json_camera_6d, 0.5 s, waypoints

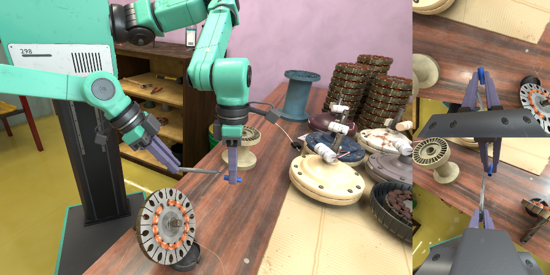R -77 66 546, 56 69 46, -4 58 -82, 9. L 63 90 534, 5 91 41, -17 41 -90, 14. Camera 402, 5 -88 -47
{"right": {"position": [-0.077, 0.066, 0.546], "rotation": [0.830, -0.436, -0.349, -0.041, 0.575, -0.817], "gripper": 0.009}, "left": {"position": [0.063, 0.090, 0.534], "rotation": [0.984, 0.025, -0.177, -0.171, 0.408, -0.897], "gripper": 0.014}}

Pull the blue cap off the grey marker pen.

{"right": {"position": [-0.037, 0.105, 0.597], "rotation": [0.811, -0.556, -0.182, 0.128, 0.473, -0.872], "gripper": 0.000}, "left": {"position": [0.068, 0.131, 0.563], "rotation": [0.932, 0.074, -0.354, -0.351, 0.424, -0.835], "gripper": 0.000}}
